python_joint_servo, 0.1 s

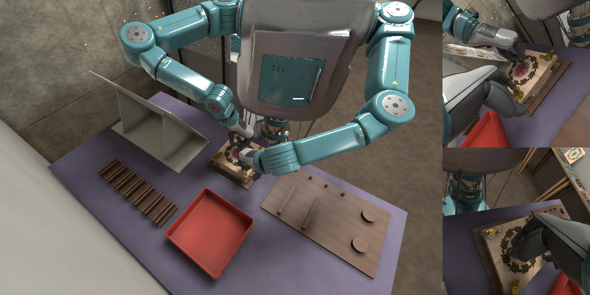R joints 97 48 -117 127 81 -46 -19, 326 -143 55, 3 -23 -97, -12 97 -23, 3, tips 15 32 124, 16 57 125, 6 44 75. L joints 78 2 -85 62 107 -72 -75, 438 -77 60, 0 0 -100, 61 79 0, 22, tips 15 -22 125, 14 -74 126, 6 -44 74. Torso joints 301. Base. Camera 830 -54 656, -61 -18 -77, -25 97 -3
right.servo_j([1.700, 0.838, -2.045, 2.219, 1.413, -0.801, -0.339])
right.gripper.move(0.003)
right.move_thumb(0.015, 0.032, 0.124)
right.move_index(0.016, 0.057, 0.125)
right.move_middle(0.006, 0.044, 0.075)
left.servo_j([1.361, 0.034, -1.492, 1.080, 1.861, -1.250, -1.311])
left.gripper.move(0.022)
left.move_thumb(0.015, -0.022, 0.125)
left.move_index(0.014, -0.074, 0.126)
left.move_middle(0.006, -0.044, 0.074)
torso.move(0.301)
base.move(0.000, 0.000, 0.000)

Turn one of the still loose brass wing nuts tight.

right.servo_j([1.684, 0.833, -2.058, 2.204, 1.395, -0.797, -0.340])
right.gripper.move(0.015)
right.move_index(0.013, 0.080, 0.128)
right.move_middle(0.005, 0.044, 0.074)
left.servo_j([1.356, 0.070, -1.493, 1.134, 1.857, -1.249, -1.294])
left.gripper.move(0.021)
left.move_thumb(0.015, -0.021, 0.125)
left.move_index(0.015, -0.071, 0.126)
left.move_middle(0.006, -0.044, 0.075)
